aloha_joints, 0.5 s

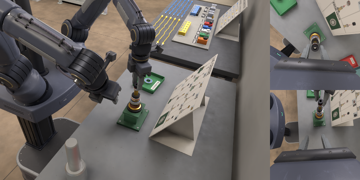R joints -6 18 -10 92 14 71 81, 459 -178 255, 0 50 -86, 100 0 0, 44. L joints -23 43 10 77 -25 73 -90, 498 4 204, 0 0 -100, 75 -66 0, 35. Torso joints 482. Base. Camera 715 -659 747, -25 73 -64, 92 38 8
[-0.407, 0.746, 0.175, 1.342, -0.436, 1.283, -1.577, 0.32, -0.098, 0.318, -0.173, 1.607, 0.242, 1.244, 1.421, 0.40, 0.482, 0.000, 0.000, 0.000]

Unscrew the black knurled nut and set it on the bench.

[-0.285, 0.769, 0.386, 1.341, -0.576, 1.335, -2.564, 0.32, -0.099, 0.317, -0.173, 1.605, 0.242, 1.246, 1.423, 0.40, 0.482, 0.000, 0.000, 0.000]
